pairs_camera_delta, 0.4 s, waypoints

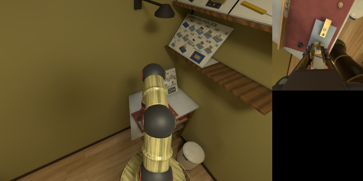R 81 293 1139, 0 70 71, 76 46 -45, 24. Base. Camera 1084, 0 -70 -71

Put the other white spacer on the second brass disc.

position x=+0 y=+0 z=+1 grip=+13 | base forward=+0 left=+0 turn_left=+0.0
